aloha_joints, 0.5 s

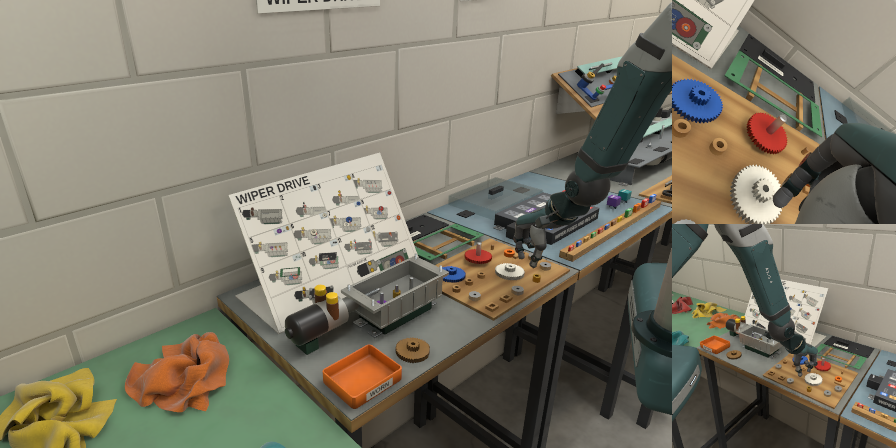R joints -44 37 122 -17 1, 413 366 924, 0 1 -100, 72 69 0, 13, tips 15 27 124, 16 66 125, 6 43 74. Torso joints 721. Base. Camera -648 315 1472, 82 40 -41, 43 -90 -4
[-0.772, 0.653, 2.133, -0.293, 0.013, 0.13, 0.015, 0.027, 0.124, 0.016, 0.066, 0.125, 0.006, 0.043, 0.074, 0.721, 0.000, 0.000, 0.000]

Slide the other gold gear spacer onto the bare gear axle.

[-0.706, 0.718, 2.127, -0.353, 0.086, 0.15, 0.015, 0.026, 0.124, 0.015, 0.067, 0.125, 0.006, 0.043, 0.074, 0.721, 0.000, 0.000, -0.001]
